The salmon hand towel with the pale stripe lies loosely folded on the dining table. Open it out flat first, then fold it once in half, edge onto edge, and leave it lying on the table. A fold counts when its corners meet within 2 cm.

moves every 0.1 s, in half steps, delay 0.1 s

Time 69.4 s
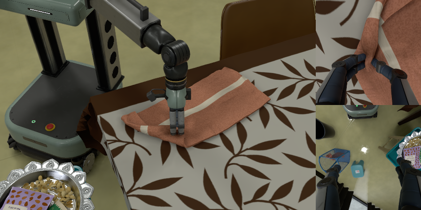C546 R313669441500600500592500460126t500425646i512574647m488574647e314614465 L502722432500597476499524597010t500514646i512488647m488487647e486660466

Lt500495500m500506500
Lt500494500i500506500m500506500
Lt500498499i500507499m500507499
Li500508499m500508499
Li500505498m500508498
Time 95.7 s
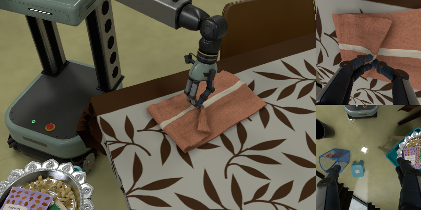C546 R313669441500600500592500460126t500425646i512574647m488574647e314614465 L522714453485596477582525551000t500516644i512502645m488502644e512654482

L589502562507498481500
L579506555509498477500
L570512550513496473500
L563516544518496469500m500512493
L559520542522496466500
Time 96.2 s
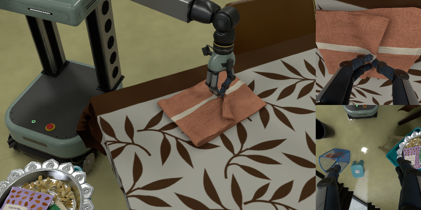C546 R313669441500600500592500460126t500425646i512574647m488574647e314614465 L539716464501599484584507554000t500516644i512502644m488502644e518655488

L557520538522494466500
L550518534520496470500
L539514528514496476500
L523508516509498484500
hold
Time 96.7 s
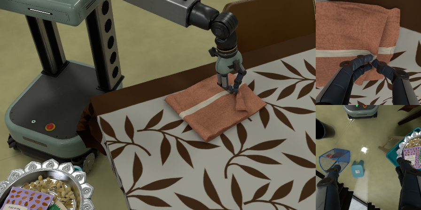C546 R313669441500600500592500460126t500425646i512574647m488574647e314614465 L550720471520598497582485556000t500516644i512502644m488502644e517659488

hold
L499496502
hold
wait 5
L496486500498496487500
L495476501496494475500
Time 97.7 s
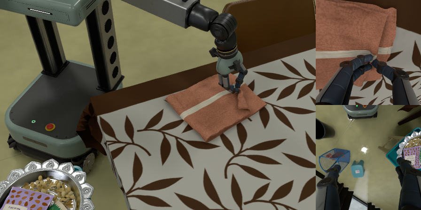C546 R313669441500600500592500460126t500425646i512574647m488574647e314614465 L550720472522598498581483556000t500516644i512502644m488502644e516659488

L492468502493490464500i500514493
L494464503491490460500
L494464503489490459500
L495464501489490459500
L493466500490492462500t500481491
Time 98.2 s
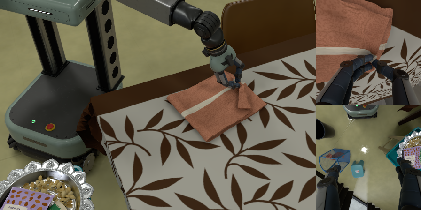C546 R313669441500600500592500460126t500425646i512574647m488574647e314614465 L550714472546589495571467562000t500516644i512503644m488503644e501658491

L493470500491494467500
L495480501494496478500
L497488501
hold
L499496502499500497500
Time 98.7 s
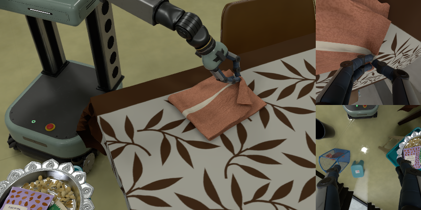C546 R313669441500600500592500460126t500425646i512574647m488574647e314614465 L550710472561579493562458567000t500516644i512503644m488503644e493659492

hold
hold
hold
L500508500501500505500
L502518504505502512500
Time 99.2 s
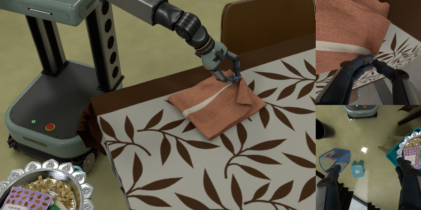C546 R313669441500600500592500460126t500425646i512574647m488574647e314614465 L550710472561579493562458567000t500516644i512503644m488503644e493659492

L504526505507504516500
L504528505509504517500
L504526505511504520500
L504524505515504522500
L506520506519504527500
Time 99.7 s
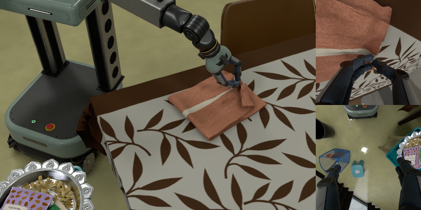C546 R313669441500600500592500460126t500425646i512574647m488574647e314614465 L551716473550586497569462562000t500516644i512503644m488503644e500661490

L507518504521504531500
L507516504523502532500
L505514503522502529500
L503508502516502521500
hold
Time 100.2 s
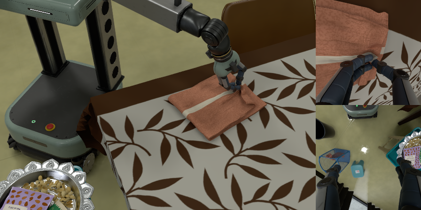C546 R313669441500600500592500460126t500425646i512574647m488574647e314614465 L552720474532594510577468555000t500516644i512503645m488503644e512660483

hold
hold
hold
L499496502489502507500
L500494504478506515500
L501492505468508519500
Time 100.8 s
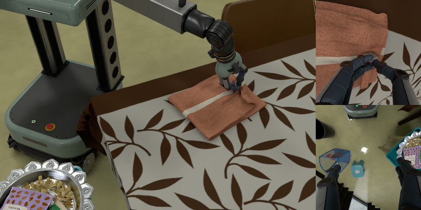C546 R313669441500600500592500460126t500425646i512574647m488574647e314614465 L552721474528596508579472555000t500516644i512503645m488503644e515660485

L501492505466508519500
L501492505466508519500
L501492505466508519500
L501492505465508521500
L501492505463508520500
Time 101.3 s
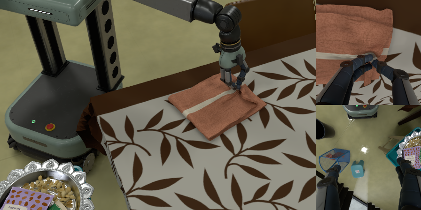C546 R313669441500600500592500460126t500425646i512574647m488574647e314614465 L552720474514598483584497554000t500516644i512503645m488503644e522658499

L500492507463510520500
L500492507464510518500
L500492504465508516500i500514492
L502492504468506516500
L501492503478504510500
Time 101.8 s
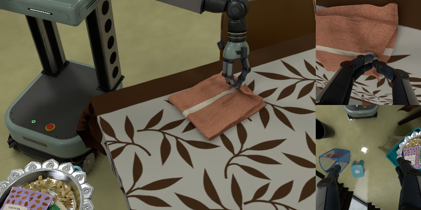C546 R313669441500600500592500460126t500425646i512574647m488574647e314614465 L552719475499591459586522546000t500515644i512502645m488503644e530661512

L499494502
hold
hold
hold
hold
hold
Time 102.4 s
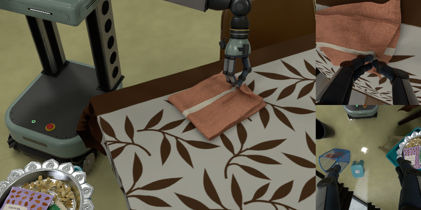C546 R313669441500600500592500460126t500425646i512574647m488574647e314614465 L552718475496588452586528543000t500515644i512502645m488503644e532662514

L497500501
hold
hold
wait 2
L499500502507498500500
L499504502514496496500
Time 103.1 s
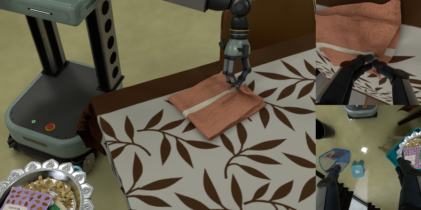C546 R313669441500600500592500460126t500425646i512574647m488574647e314614465 L552719475496588453586528544000t500515644i512502645m488503644e531662514

L499508502519496495500
L498508503519494495500
L498506503514496496500
L499502502508498498500
hold
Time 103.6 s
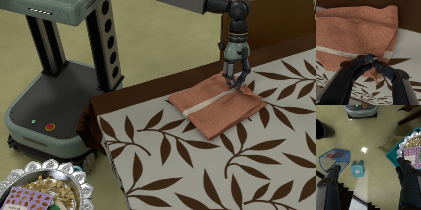C546 R313669441500600500592500460126t500425646i512574647m488574647e314614465 L552721476499593463585520549000t500515644i512502645m488503644e530661509

hold
L497496501
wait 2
Lt500482492
Lt500488495i500504496m500503497
Lt500500499i500487501m500486502
Lt500509502i500477502m500478503
Lt500512503i500478502m500478503
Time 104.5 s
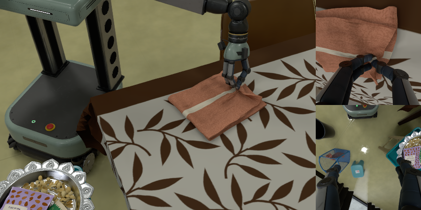C546 R313669441500600500592500460126t500425646i512574647m488574647e314614465 L552721476499593463585520549001t500514643i512496645m488497644e530661509

Lt500511502i500481501m500481501
Lt500505500i500491500m500490500
Lt500501500i500496500
hold
hold
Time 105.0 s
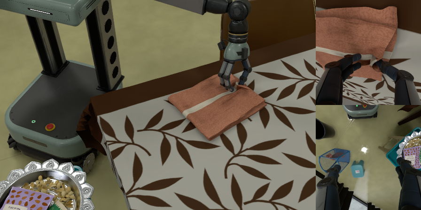C546 R313669441500600500592500460126t500425646i512574647m488574647e314614465 L552721476499593463585520549033t500526646i512476646m488475646e530661509

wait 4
L500494500
L500476500
L497456501
L495434504505498499500
L492424509513498498500
L485424517524498498500
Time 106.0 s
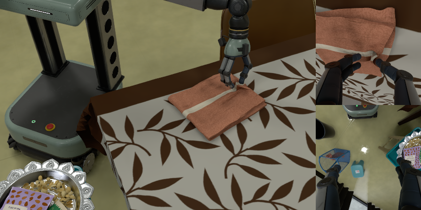C546 R313669441500600500592500460126t500425646i512574647m488574647e314614465 L552714476500594465585519550033t500526646i512476646m488475646e529654508

L480428526536496498500
L476434530541496496500
L477438531544496496500
L482448527537496496500
L486460520530496497500
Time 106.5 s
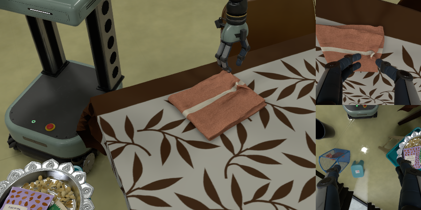C546 R313669441500600500592500460126t500425646i512574647m488574647e314614465 L548700482502599489584504555033t500526646i512476646m488475646e524640500

L490474513
hold
hold
hold
hold
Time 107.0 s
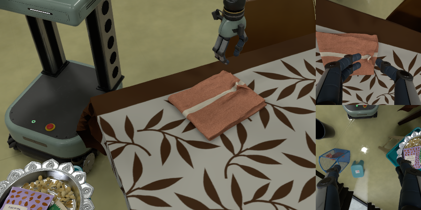C546 R313669441500600500592500460126t500425646i512574647m488574647e314614465 L547696484504600499583497556033t500526646i512476646m488475646e523637498

L495518504501500503500
L490540508500500504500
L488566512499500506500
L486580515498500508500
L487582514498500508500
L487576514498500508500
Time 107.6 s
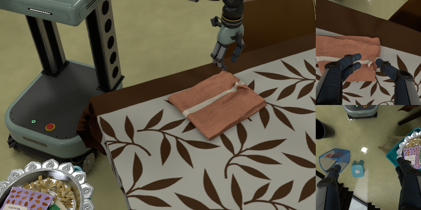C546 R313669441500600500592500460126t500425646i512574647m488574647e314614465 L545708486500600499583501556033t500526646i512476646m488475646e524648500

L490564508
L494554506
L496546502
L499538502
L497524501
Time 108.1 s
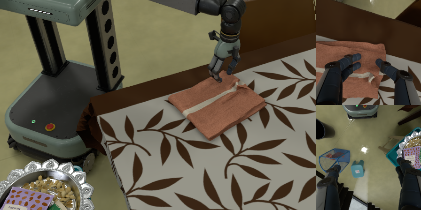C546 R313669441500600500592500460126t500425646i512574647m488574647e314614465 L544721488497600498583504556033t500526646i512476646m488475646e524658501

hold
hold
hold
L494500506
L488500512
L484500516m500500501
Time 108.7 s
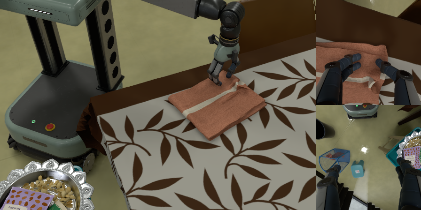C546 R313669441500600500592500460126t500425646i512574647m488574647e314614465 L544723488497600498583503556033t500525645i512476646m488475646e523660502

L482498519
L482498519m500501501
L484494519
L487482514
L493466508
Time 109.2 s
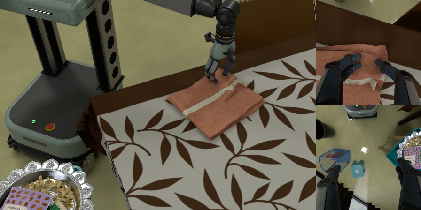C546 R313669441500600500592500460126t500425646i512574647m488574647e314614465 L541723491497600498583504556033t500525645i512476646m488476647e520659505

L497448501
L503436495501500498500m500500499
L509424484
L517416475502500497500
L522412471m500499500
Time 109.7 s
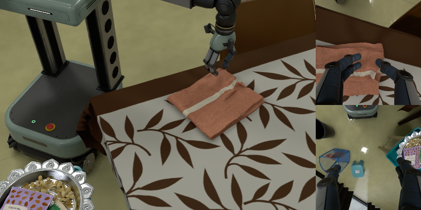C546 R313669441500600500592500460126t500425646i512574647m488574647e314614465 L541711491498600498583503556032t500525646i512476646m488476646e521648503

L523412472502500497500
L520426477502500497500
L513442482
L507464488
hold
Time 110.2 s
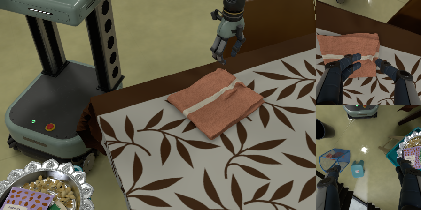C546 R313669441500600500592500460126t500425646i512574647m488574647e314614465 L546696486500600500583500556033t500525646i512476646m488476646e524637498

hold
hold
hold
L500514504
L502534508501500498500
L506558513
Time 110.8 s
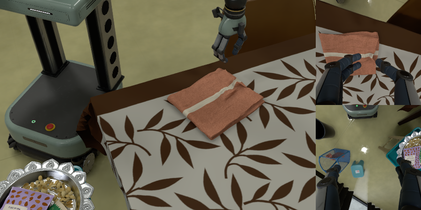C546 R313669441500600500592500460126t500425646i512574647m488574647e314614465 L546697485500600500583500556033t500525646i512476646m488476646e524638498

L508574514
L510582515
L510584515499500497500
L506576513
L504568509
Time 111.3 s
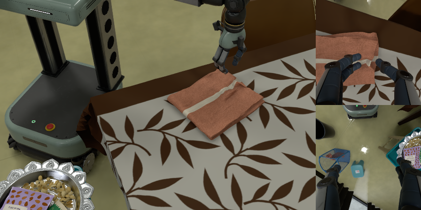C546 R313669441500600500592500460126t500425646i512574647m488574647e314614465 L548713488501600500583499556033t500525646i512476646m488476646e526652500

L501554505
L500542504
L499526502
hold
hold
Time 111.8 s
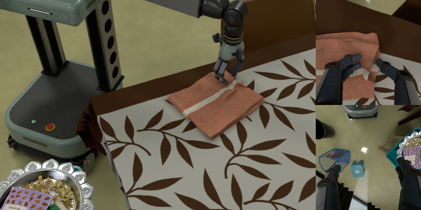C546 R313669441500600500592500460126t500425646i512574647m488574647e314614465 L549723489501600500583499556033t500525646i512476646m488476646e526660501

hold
Lt500495500i500504500m500505500
hold
Lt500495500i500504500
Lt500495500i500505500m500505500
Lt500495500m500505500
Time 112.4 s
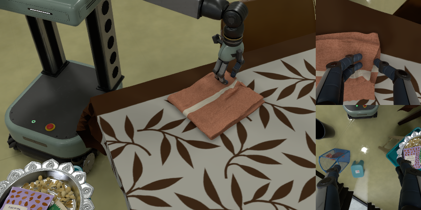C546 R313669441500600500592500460126t500425646i512574647m488574647e314614465 L549723489501600500583499556024t500520646i512479646m488479647e526660501

Lt500495500i500505500m500505500
Lt500495500i500505500m500505500
Lt500495500i500505500m500505500
Lt500495500i500505500m500506500
Lt500495500i500506500m500506500
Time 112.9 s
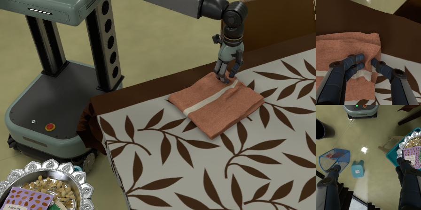C546 R313669441500600500592500460126t500425646i512574647m488574647e314614465 L549723489501600500583499556012t500513646i512484647m488485647e526660501

Lt500495500i500506500m500506500
Lt500495500i500506500m500507500
Lt500495500i500507499m500507499
Lt500494500i500507499m500508499
Lt500493499i500508499m500509499
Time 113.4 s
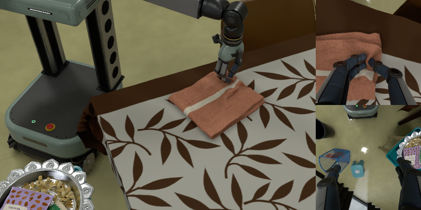C546 R313669441500600500592500460126t500425646i512574647m488574647e314614465 L549723489501600500583499556001t500508647i512489648m488490649e526660501

Lt500496498i500503498m500504498
Lt500487494i500511496m500512495
Lt500478488i500518492m500519491
Lt500472484i500523489m500524488
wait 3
L496494502502498501500
L493488508501496503500
L487486511i500521490
